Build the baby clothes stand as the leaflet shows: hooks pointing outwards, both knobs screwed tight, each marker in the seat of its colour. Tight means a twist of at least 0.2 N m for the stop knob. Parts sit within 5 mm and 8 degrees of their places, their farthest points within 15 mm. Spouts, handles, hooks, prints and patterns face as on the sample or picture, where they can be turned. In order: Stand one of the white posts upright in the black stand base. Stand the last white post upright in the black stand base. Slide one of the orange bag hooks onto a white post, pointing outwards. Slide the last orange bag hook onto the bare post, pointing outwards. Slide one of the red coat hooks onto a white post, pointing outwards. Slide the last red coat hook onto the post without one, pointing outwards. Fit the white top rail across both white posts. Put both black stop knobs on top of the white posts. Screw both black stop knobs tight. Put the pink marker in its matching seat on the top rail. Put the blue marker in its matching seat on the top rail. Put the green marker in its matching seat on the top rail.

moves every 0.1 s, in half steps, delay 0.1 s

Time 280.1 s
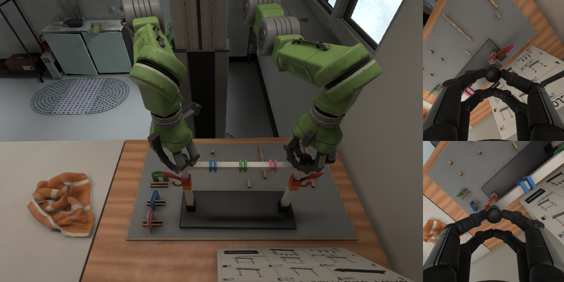C549 R476616333500600501573501431020t518483646i518520646m482505641r482495641e454557408 L554617333500600501561501421020t518517646i518481646m482495641r482504641e543572407

R494500508500540500500 L494498510500538500500
R494500508500526500500 L496498507500524500500
hold
hold
L499498504500500500500
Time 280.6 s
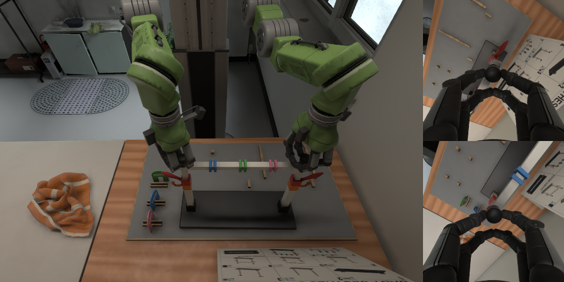C549 R475616334500600501558501419020t518483646i518520646m482505641r482495641e454556408 L554617333500600501546501411020t518517646i518481646m482495641r482504641e543573407

Rt500532482
R497500505500502500500 L497496505500502500500
R497500507500516500500e500510498 L497496505500516500500e499494496
R496500507500532500500e500522500 L496498507500532500500e499492496
R494500510498540500500 L496498509500540500500
R494500510500542500500 L494496512498542500500
R494500510500542502500 L496498511498542500500
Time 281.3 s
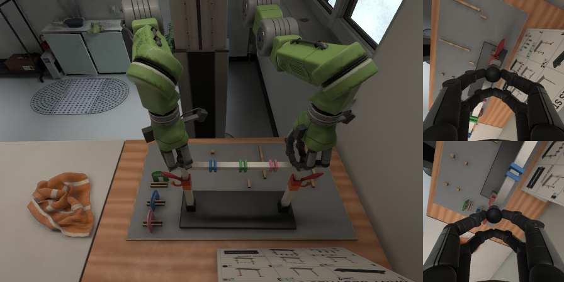C549 R475616335500600500539500408020t518483646i518520646m482505641r482495641e453559409 L553617334500600501526501403020t518517646i518481646m482495641r482504641e543574409

R496500509500540502500 L496498509500540500500
R498500509500524500500 L497498507500526500500
R497500505500510500500e501526496 Le502508491
hold
hold
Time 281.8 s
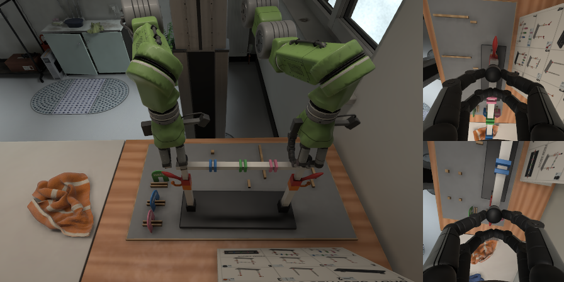C549 R475616336500600501518501402020t518483646i518520646m482505641r482495641e453562410 L553617335499600500503500400020t518517646i518481646m482495641r482504641e543576409

hold
R497500507500516500500 L497498507500516500500
R498500509500532500500 L498498509500532500500
R498500511500540500500 L498498511500542500500
R498500511500542500500e500508500 L498498511500542500500e500502498
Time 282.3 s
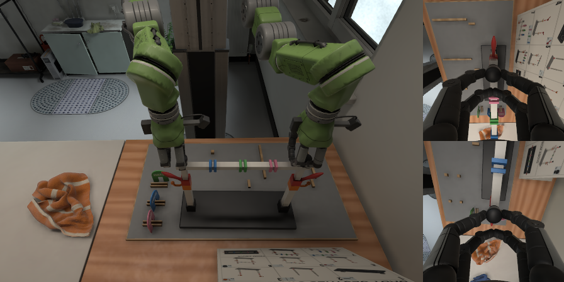C549 R475616336500600501504501400020t518483646i518520646m482505641r482495641e453561411 L553617336500600500489500401020t518517646i518481646m482495641r482504641e543576410

R498500511500542500500e500510500 L500498510500542500500
R498500509500540500500 L500498508500538500500
R497500507500526500500 L499498506500526500500
hold
hold
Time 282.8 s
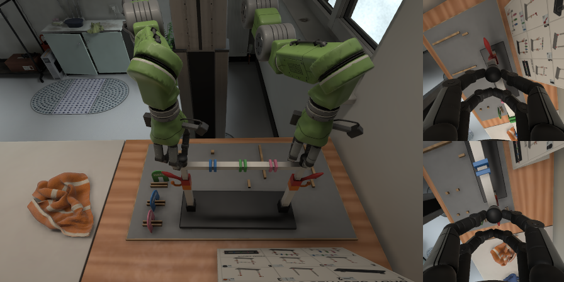C549 R475616338500600501474501403020t518483646i518520646m482505641r482495641e453562412 L554617337500600501460500409020t518517646i518481646m482495641r482504641e543577410

hold
R497500507500516500500
R498500509500534500500
R500500510500542500500
R502500510500542500500
